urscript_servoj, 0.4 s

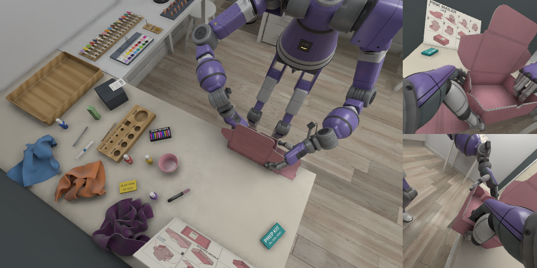R joints 73 43 -71 92 88 -56 -52, 455 -99 812, 1 -3 -100, 4 100 -3, 4, tips 16 38 123, 24 57 124, 7 57 122, -11 44 56. L joints 23 23 -13 99 60 -44 17, 471 82 809, 1 -77 -64, -100 0 -2, 96, tips 16 11 123, 22 -118 117, 5 -111 123, -11 -109 121. Torso joints 454. Base. Camera 958 25 1700, -41 -26 -88, -51 86 -2
servoj([1.2735, 0.7528, -1.2405, 1.6068, 1.5401, -0.9759, -0.9066]) # right
rq_move(244) # right
set_thumb([0.016, 0.038, 0.123]) # right
set_index([0.024, 0.057, 0.124]) # right
set_middle([0.007, 0.057, 0.122]) # right
set_ring([-0.011, 0.044, 0.056]) # right
servoj([0.4001, 0.3992, -0.2248, 1.7364, 1.0534, -0.7655, 0.2945]) # left
rq_move(0) # left
set_thumb([0.016, 0.011, 0.123]) # left
set_index([0.022, -0.118, 0.117]) # left
set_middle([0.005, -0.111, 0.123]) # left
set_ring([-0.011, -0.109, 0.121]) # left
set_torso([0.454])
set_base([0.000, 0.000, 0.0000])

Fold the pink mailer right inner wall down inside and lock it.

servoj([1.2648, 0.7570, -1.2327, 1.6017, 1.5534, -0.9712, -0.9086]) # right
rq_move(255) # right
set_thumb([0.017, 0.053, 0.117]) # right
set_index([0.023, 0.053, 0.122]) # right
set_middle([0.005, 0.053, 0.120]) # right
set_ring([-0.010, 0.043, 0.056]) # right
servoj([0.3977, 0.4003, -0.2218, 1.7372, 1.0515, -0.7607, 0.2903]) # left
rq_move(2) # left
set_thumb([0.015, 0.009, 0.123]) # left
set_index([0.021, -0.113, 0.119]) # left
set_middle([0.004, -0.110, 0.123]) # left
set_ring([-0.012, -0.108, 0.121]) # left
set_base([0.000, 0.000, 0.0002])
